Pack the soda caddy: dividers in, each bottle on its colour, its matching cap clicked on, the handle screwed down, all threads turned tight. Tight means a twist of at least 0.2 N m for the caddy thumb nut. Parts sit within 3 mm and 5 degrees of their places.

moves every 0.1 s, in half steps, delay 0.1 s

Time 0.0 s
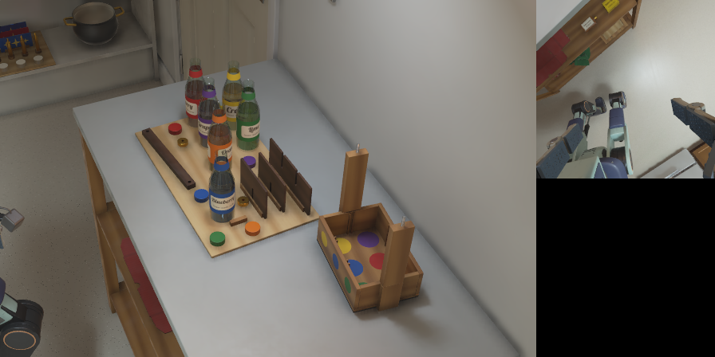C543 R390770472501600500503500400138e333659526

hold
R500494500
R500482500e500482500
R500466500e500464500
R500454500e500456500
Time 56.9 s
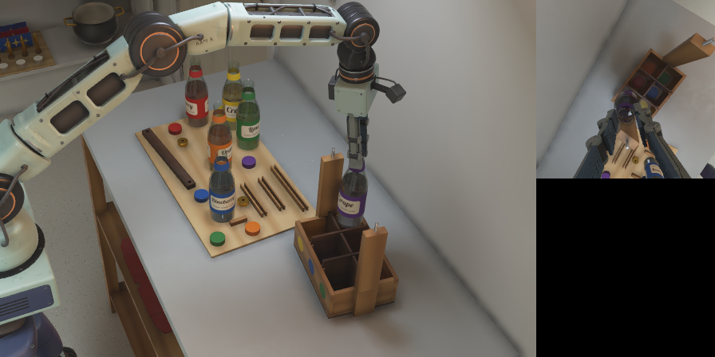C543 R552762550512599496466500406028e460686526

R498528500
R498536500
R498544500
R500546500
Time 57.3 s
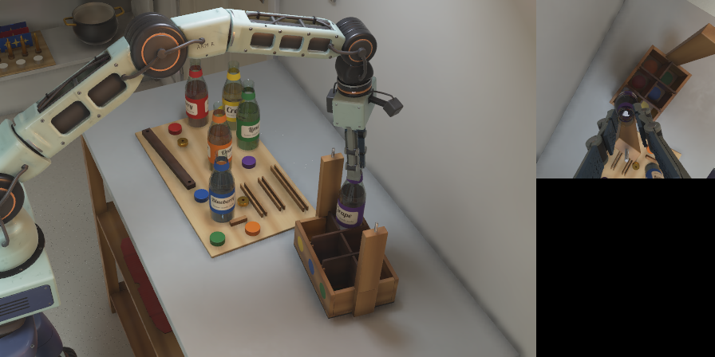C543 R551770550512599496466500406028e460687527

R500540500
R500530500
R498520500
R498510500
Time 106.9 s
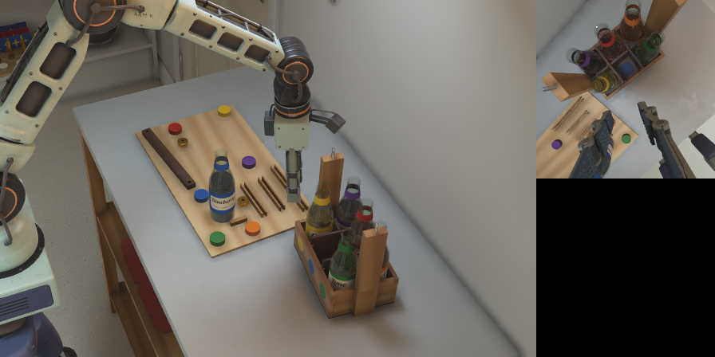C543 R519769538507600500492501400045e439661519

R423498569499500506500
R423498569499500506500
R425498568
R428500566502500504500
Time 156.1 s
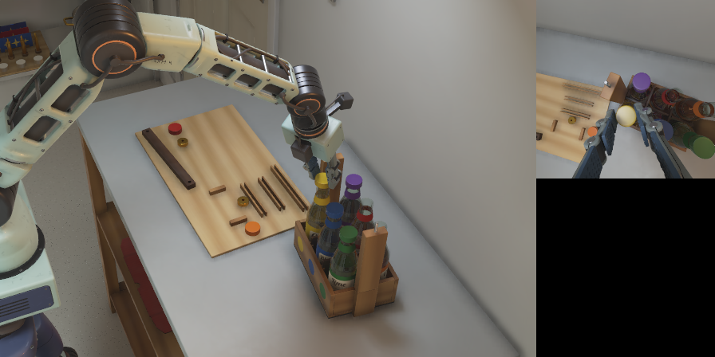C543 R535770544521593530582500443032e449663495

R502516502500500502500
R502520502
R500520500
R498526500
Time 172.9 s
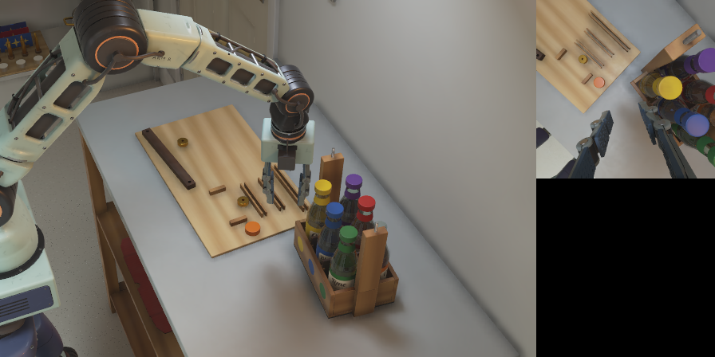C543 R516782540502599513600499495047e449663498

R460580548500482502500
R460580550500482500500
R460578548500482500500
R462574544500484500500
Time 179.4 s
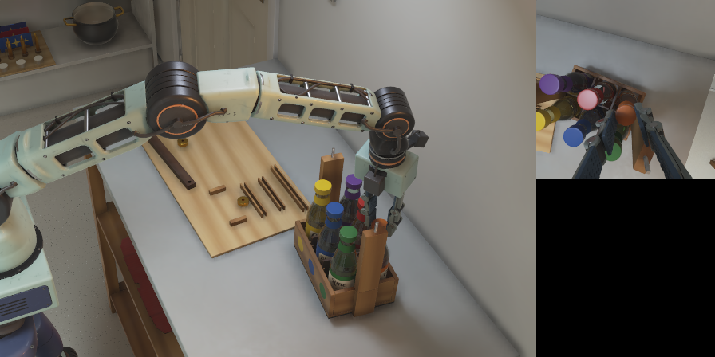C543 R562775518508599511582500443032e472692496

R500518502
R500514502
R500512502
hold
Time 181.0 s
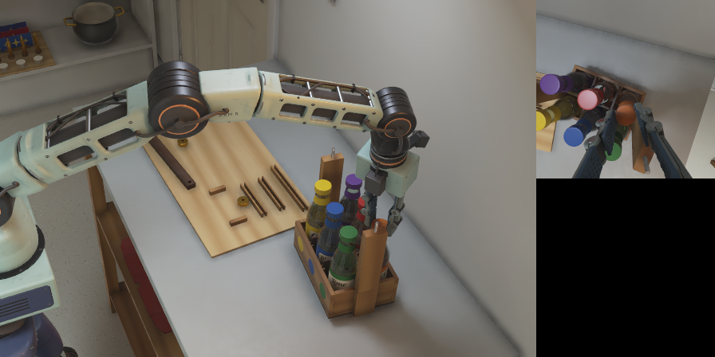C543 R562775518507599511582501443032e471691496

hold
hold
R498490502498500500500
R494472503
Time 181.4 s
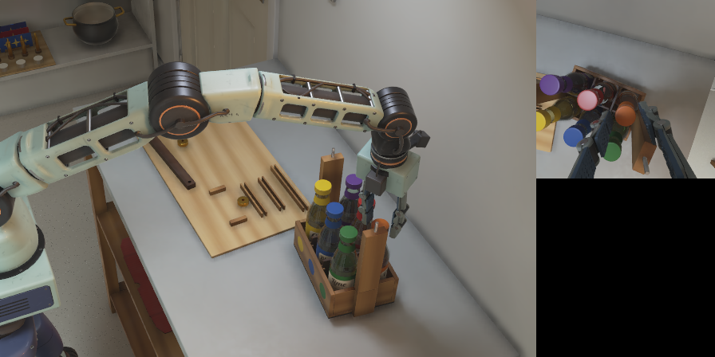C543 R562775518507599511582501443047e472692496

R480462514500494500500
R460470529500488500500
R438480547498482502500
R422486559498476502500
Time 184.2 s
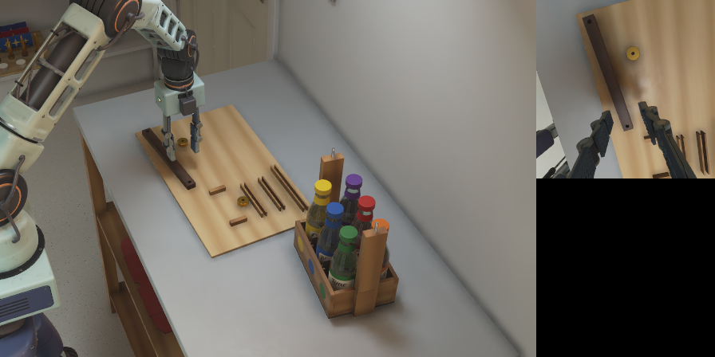C543 R458809607500600500586500551047e439679545

R473520525502496498500
R489512509
R500506500
hold
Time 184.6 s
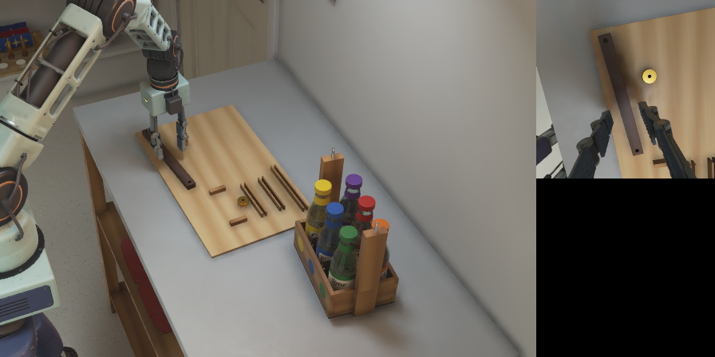C543 R451813613501600500584499554047e436683550

R500502500
hold
hold
hold
R500512500500500502493
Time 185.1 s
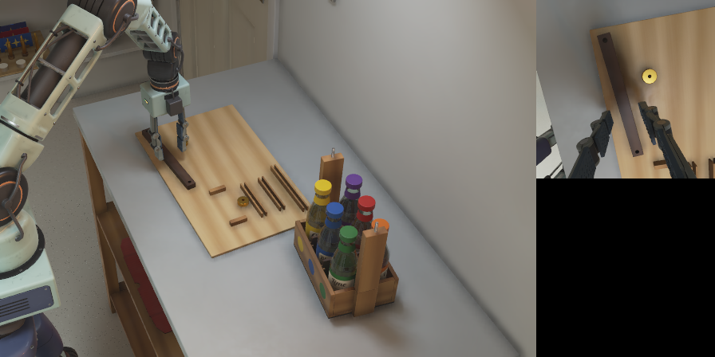C543 R451814613501600501584499554047e436683550

R498526500500500504500
R498528500
R500522502
R500516502
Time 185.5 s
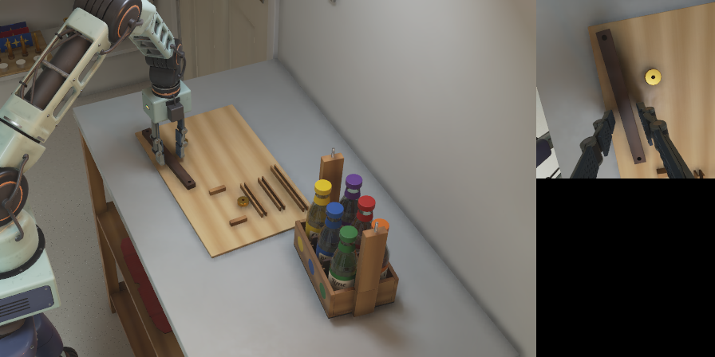C543 R451819613499600500584501554040e438686552

R500514500
R500510498
hold
R500502500
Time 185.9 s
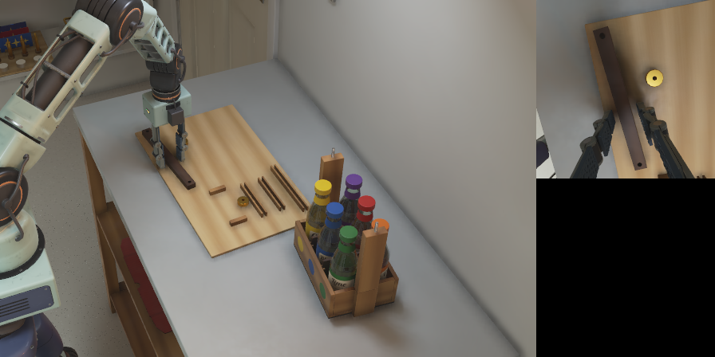C543 R451821613499600500584500554040e438688553

hold
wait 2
R500500500500500500460
hold
hold
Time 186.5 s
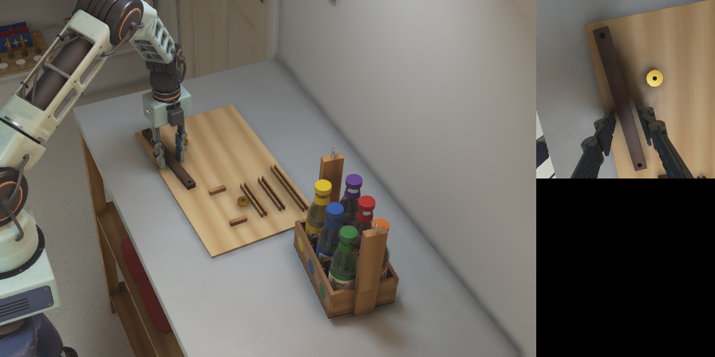C543 R451821613499600501584500554033e438689553

hold
hold
hold
R500488498
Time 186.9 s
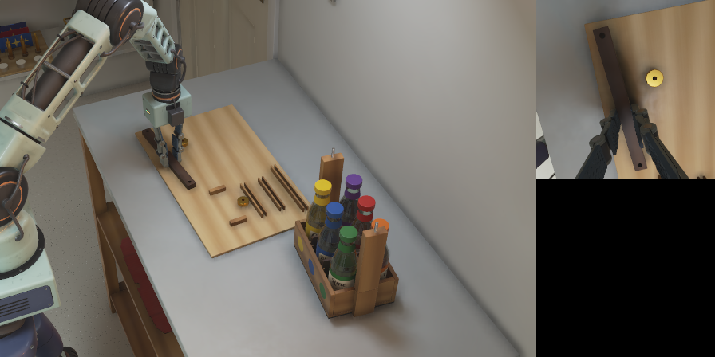C543 R451821613499600501584500554021e438689553

R504470497
R518456486500502500500
R536454468500504500500
R554452452500504500500
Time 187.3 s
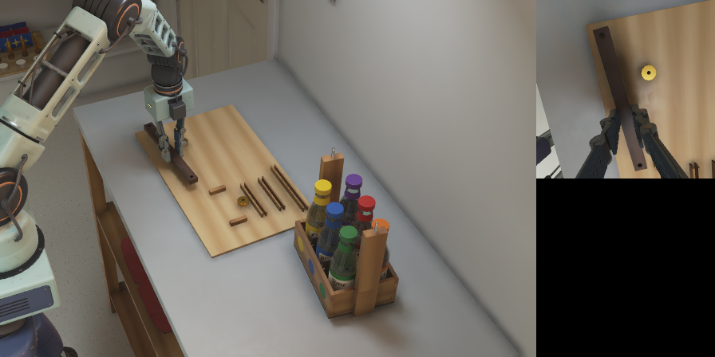C543 R454815611500600501584500553021e438685550

R566450439500506500500
R570448434500506500500
R570450436498506500500
R572450438498506500500
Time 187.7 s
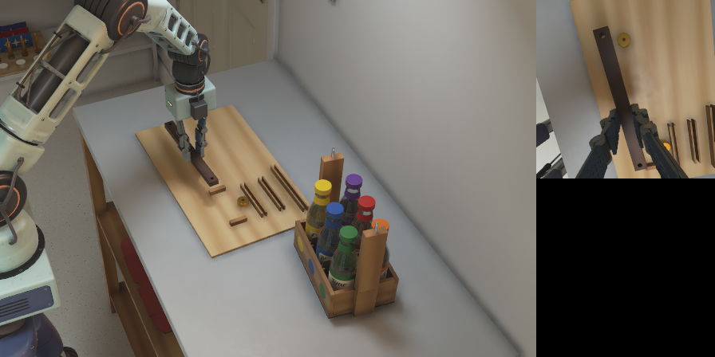C543 R468804598500600501587499550021e442676538

R572450436498506502500
R572450434500506500500
R572450436500506500500
R570450436
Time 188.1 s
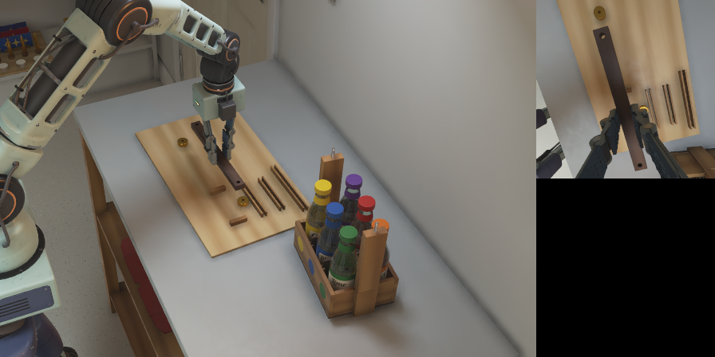C543 R484793584500600501589500546021e445670526

R572450438500504500500
R574450436500506498500
R572452436498506498500
R572452436498506500500
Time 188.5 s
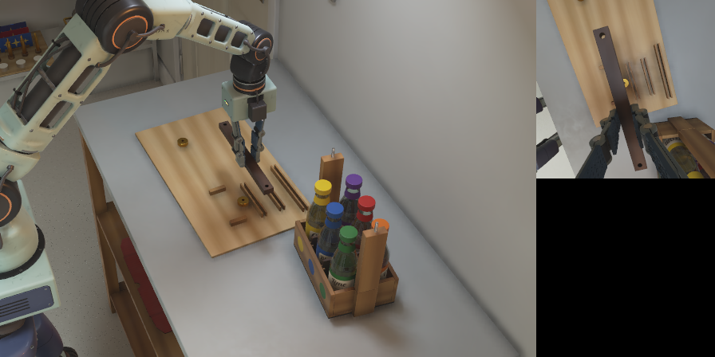C543 R500782570500600501590499543021e447667515

R574450436500506500500
R572450436500506500500
R572450438500506500500
R572452438500506500500
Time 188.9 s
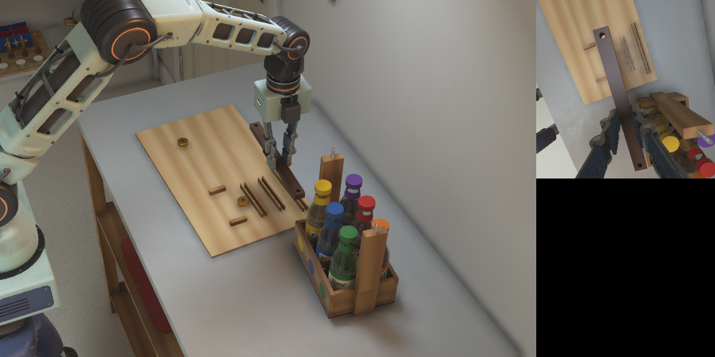C543 R516771556500600501592500539021e450666508

R574452436500506500500
R574454434498506498500
R576456437498506498500
R576462437500506500500
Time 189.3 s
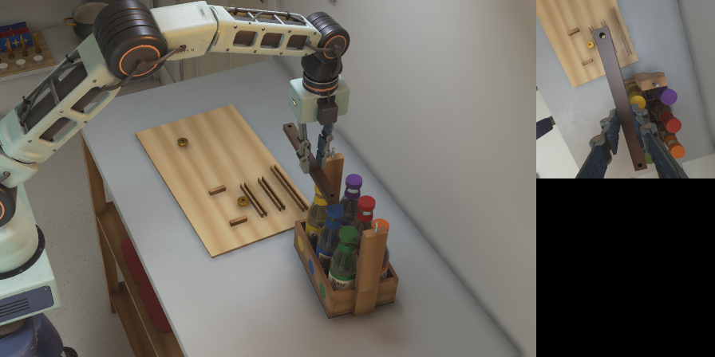C543 R532760542500600501594499535021e455669503

R576472441500504500500
R567484448500504498500
R553496462
R533502476
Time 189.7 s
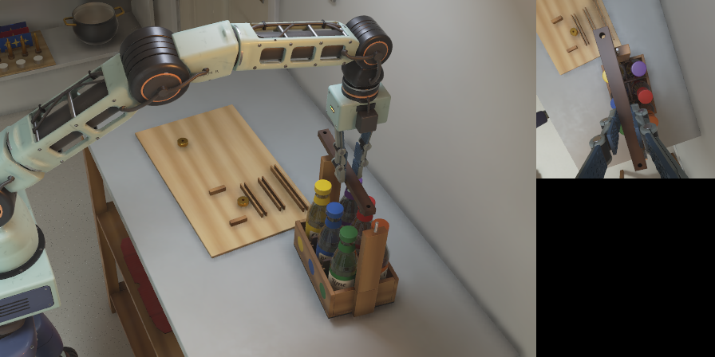C543 R547755530500600501595500531021e463679500

R515506490
R504506498498500500500
hold
hold
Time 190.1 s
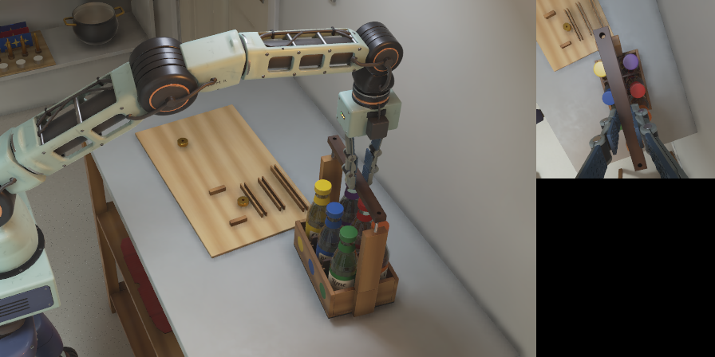C543 R550756528500600501595499531021e466683500

hold
R498502500500500498500
R498506500
R498508500
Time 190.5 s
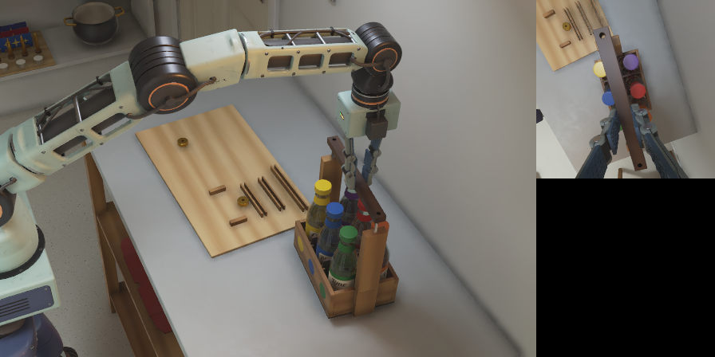C543 R550756528501600500595499531021e466683500

R500512500
R500514500
R500516500
R500510500
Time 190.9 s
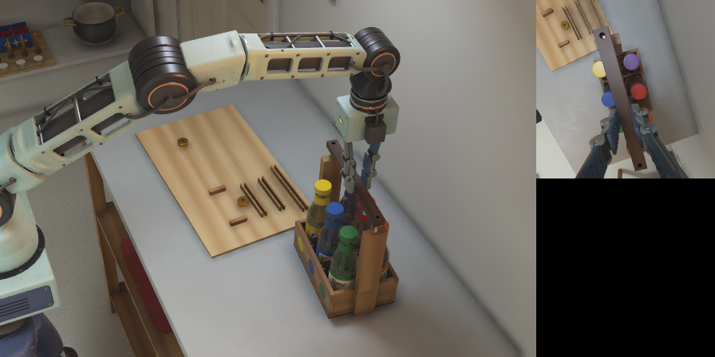C543 R550759528501600501595499531021e466682499

hold
hold
R500506500
R500512500
R500518500
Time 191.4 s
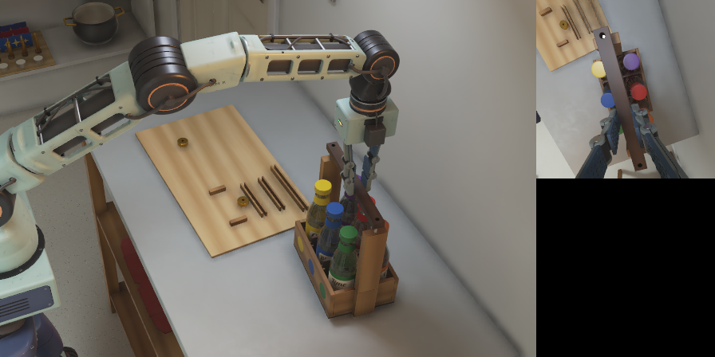C543 R550760528501600501595499531021e466683499

R500520500
R500516500
R500510500
hold
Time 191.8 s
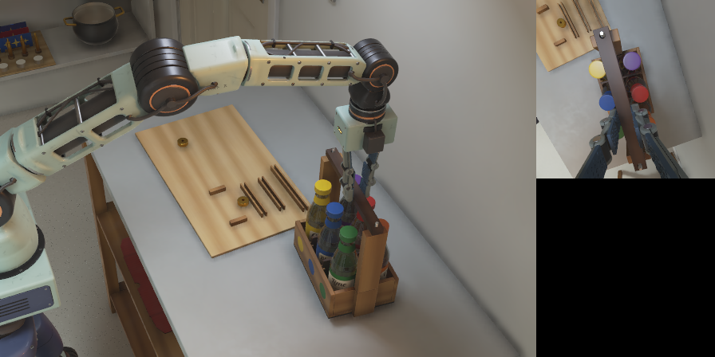C543 R550764528501600501595499531021e466683499

hold
R500502500500500500519
hold
R500502500
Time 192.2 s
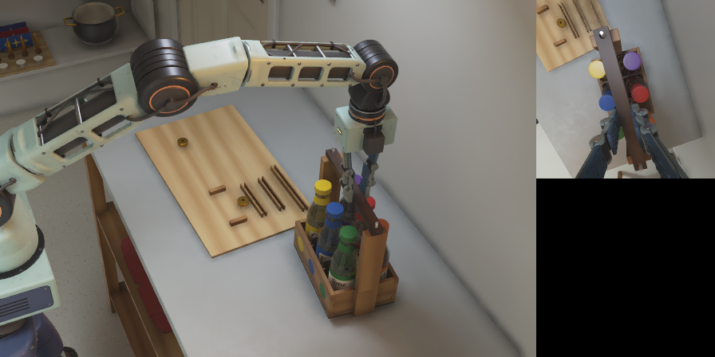C543 R550765528501600501595499531023e466683499

hold
hold
hold
R500488502
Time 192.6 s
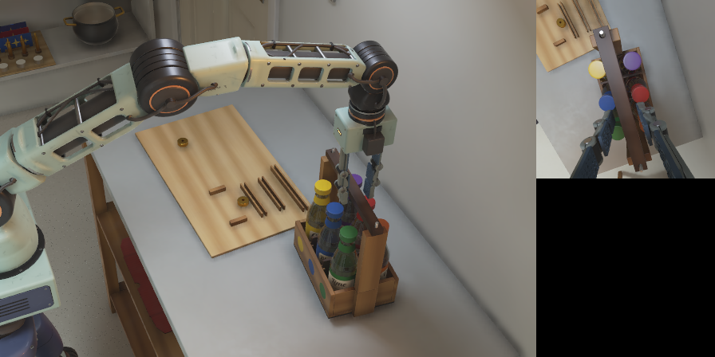C543 R550765528501600501595499531040e466683499

R498468502
R484458512
R462468528
R442482543
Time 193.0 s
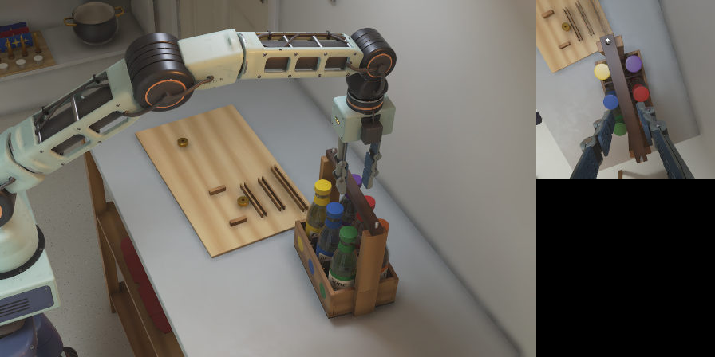C543 R547759529501600501595498531040e465681499

R429492558
R422502565
R423516571
R427528572
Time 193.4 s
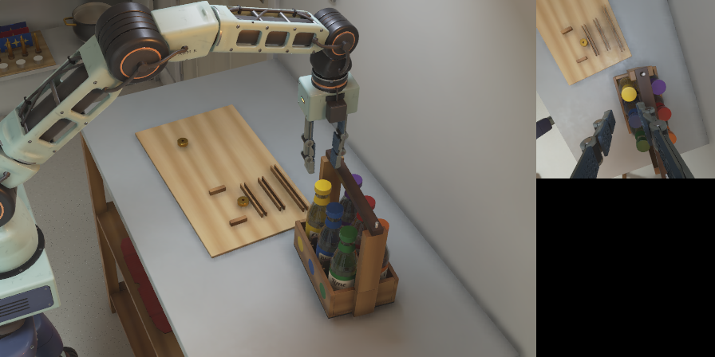C543 R532758542502600501595498531040e455670502

R433536572
R435540573
R437544573
R439544573
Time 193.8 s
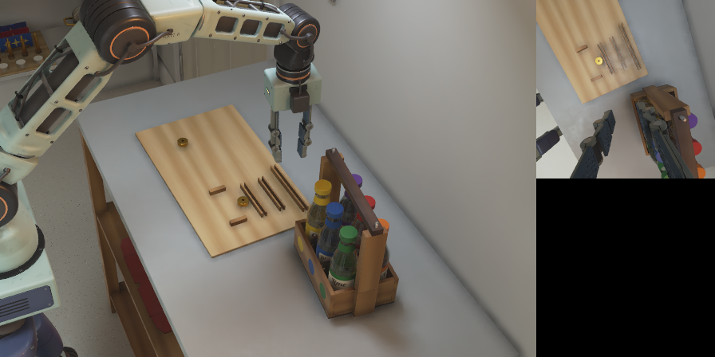C543 R517766558501600501595499531040e450666508

R439546573
R441548573
R441548573
R441548573
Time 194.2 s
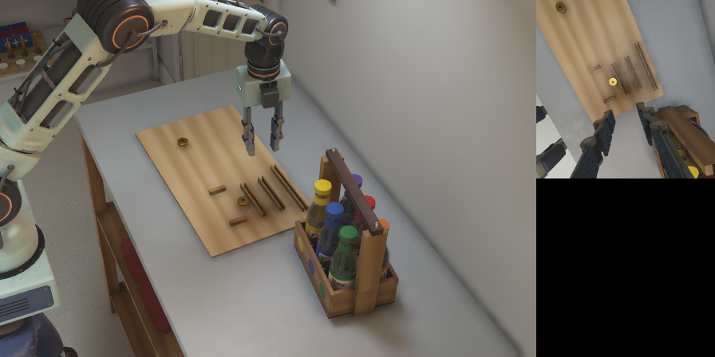C543 R504776574501600501595499531040e448667516

R439546571
R439546571
R439546573
R441548575
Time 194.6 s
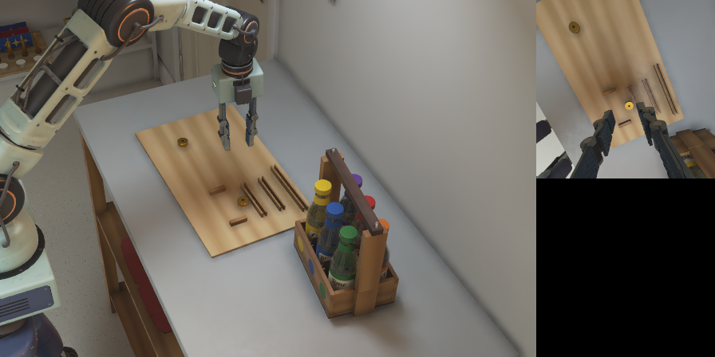C543 R490787590501600501595499531040e446671526

R441548573500500500500
R441548571
R439548571
R439548573
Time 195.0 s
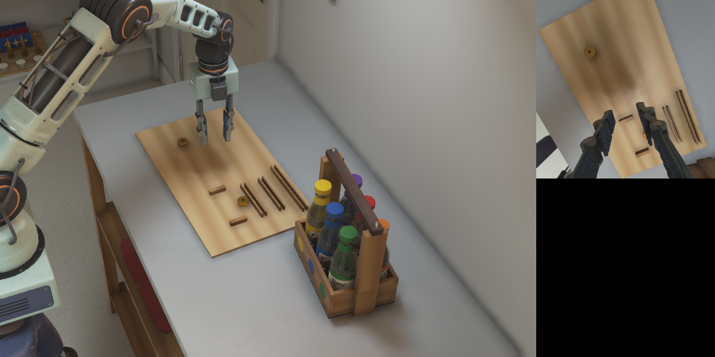C543 R477797606501600500595499531040e444678539

R439548575
R441546573
R443544570
R453538559
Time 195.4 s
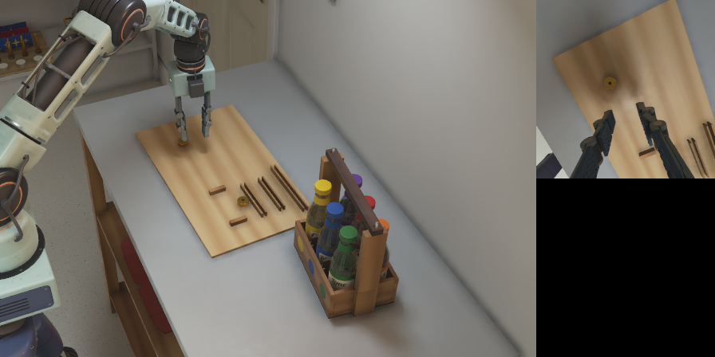C543 R464807622501600500595499531040e439688551

R462530544
R477520525
R491512511
R500506502
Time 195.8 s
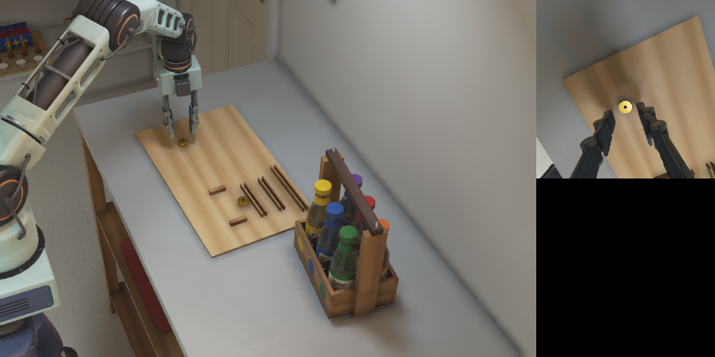C543 R457813630501600500595499531040e435696559

R502502500
hold
hold
R500512500500500502500
R500524502
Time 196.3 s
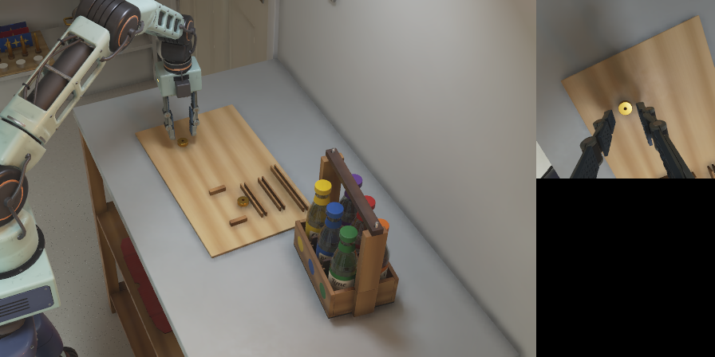C543 R457814630501600501595499531040e436696559

R500526500
R498520500
R498516500
R500514500
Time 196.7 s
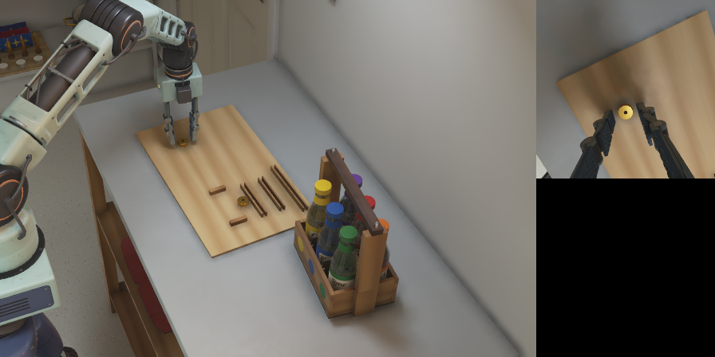C543 R457819630500600500595500531040e436700560

R500510500
R500506500
hold
hold
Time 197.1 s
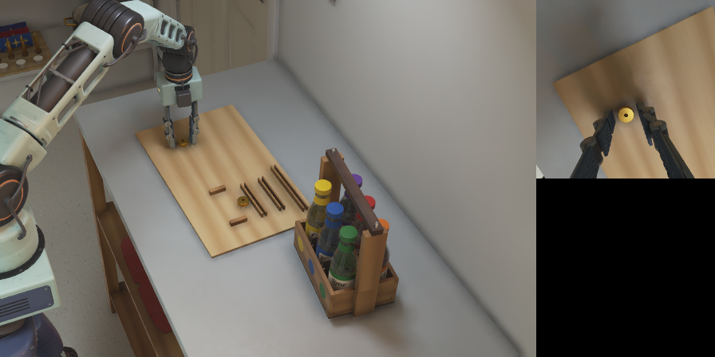C543 R457821630500600500595500531040e436701561

hold
R500498500500500500460
hold
R500500500
hold
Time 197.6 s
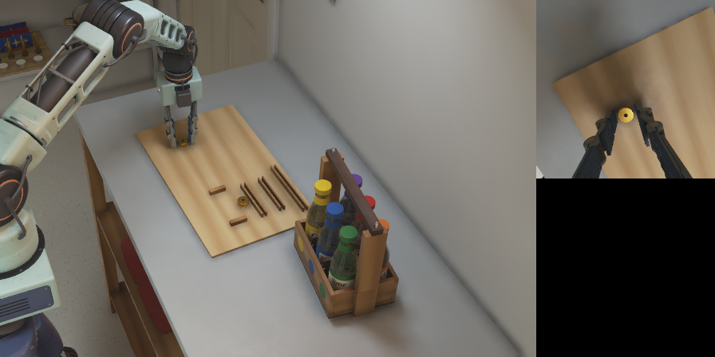C543 R457821630500600500595500531027e436701561

hold
hold
R502490498
R502472496
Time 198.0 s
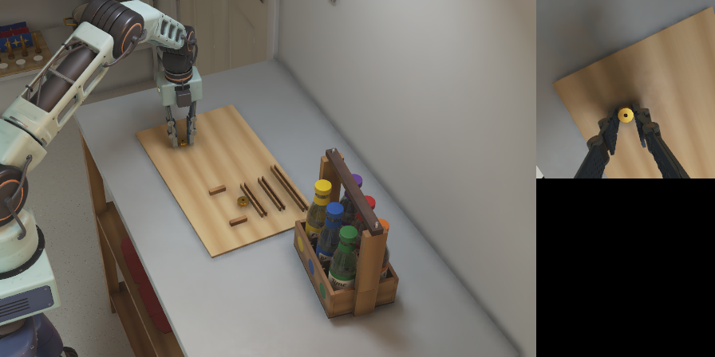C543 R457821630500600500595500531026e436701561

R514456488
R532452472
R551450458500502500500
R563448447
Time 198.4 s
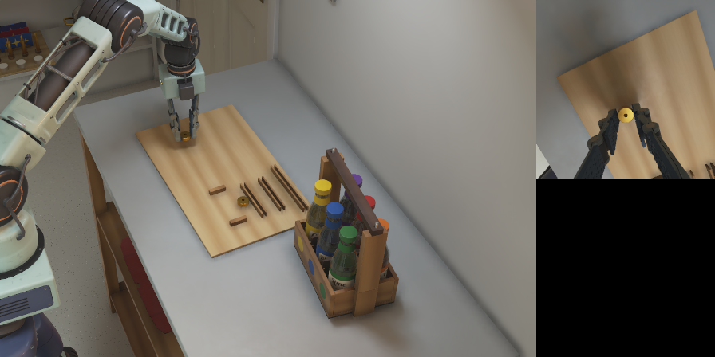C543 R460813627500600501595500531026e438695557

R565446441
R565446441
R567446442498502500500
R567446442
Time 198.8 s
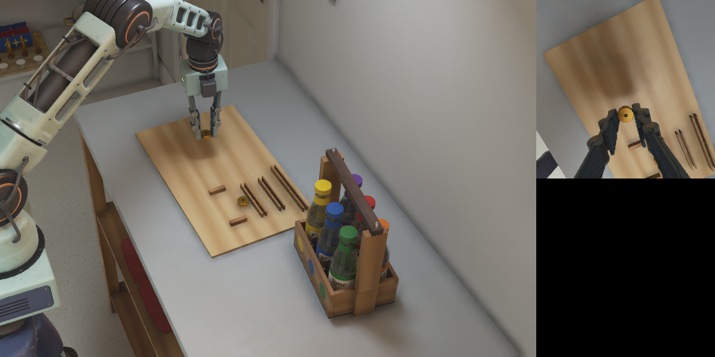C543 R474802615500600501595500530026e443685546

R567446442
R567446442500502500500
R570446440
R569448442
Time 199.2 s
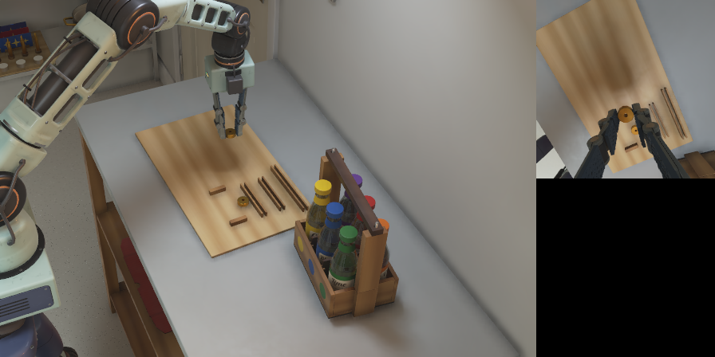C543 R489790603500600501596500529026e447679536

R569446442
R568446440498502500500
R568446440
R567448442
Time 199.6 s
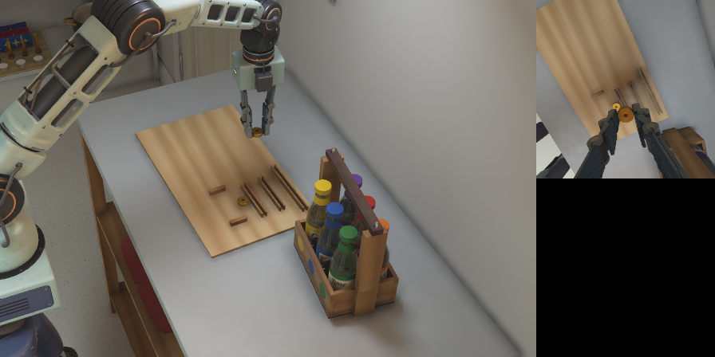C543 R504778590500600501596500528026e450676527

R567448442500502500500
R568448440
R568450440
R570452440
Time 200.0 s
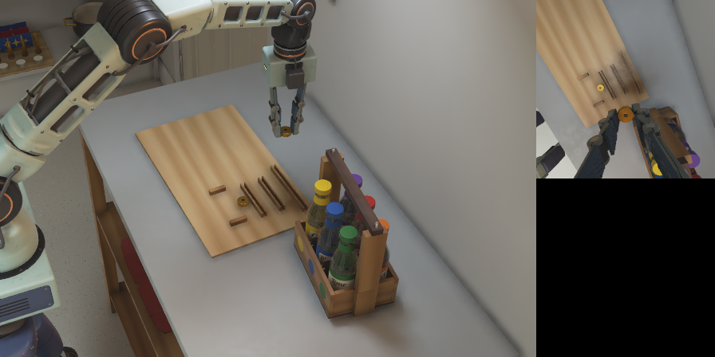C543 R519766576500600501596500527026e454675520

R570456438498502500500
R568464438
R557476446
R545488457
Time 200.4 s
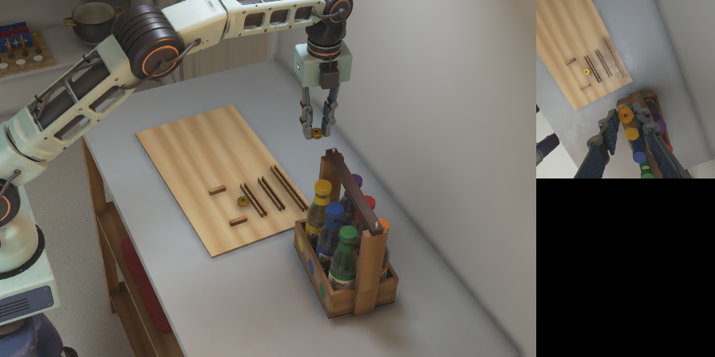C543 R534757563500600500596500526026e460680516

R527498473
R511504489
R502504498
hold
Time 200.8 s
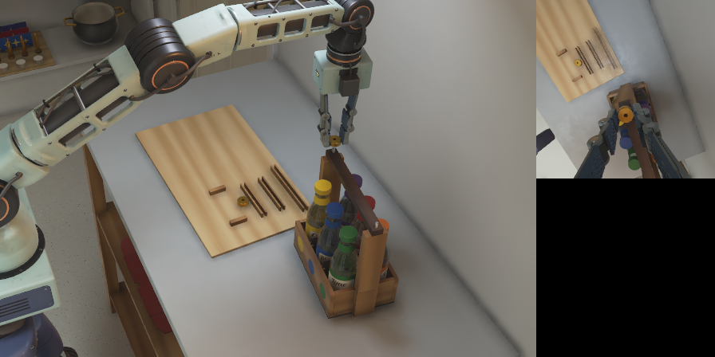C543 R540755557500600500596500526026e463684514

hold
R500500500
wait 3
R500502504502500502500
R502506504
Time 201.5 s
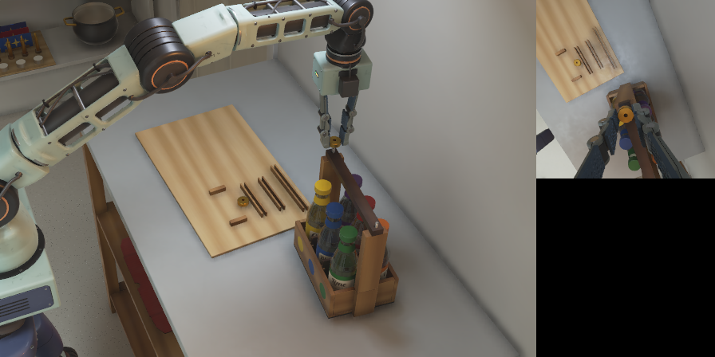C543 R540756557500600500596500526026e463684514

R502510502
R500512502
R500514500
R500516500
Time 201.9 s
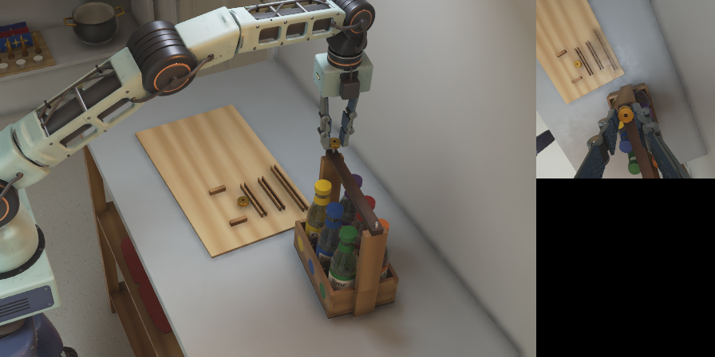C543 R541758557499600501596500526026e464685514

R500514498
hold
hold
R500506500
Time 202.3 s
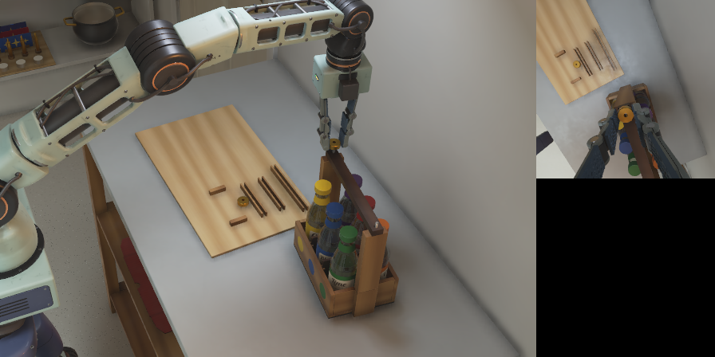C543 R540758557500600501596500526026e464685514

R500498500
R500496500
hold
hold
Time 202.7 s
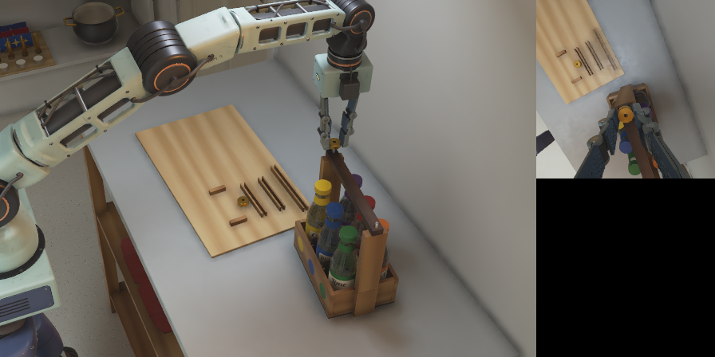C543 R540758557499600501596500526026e464685514

R500498500
hold
hold
R500500498502500498500
R498500498
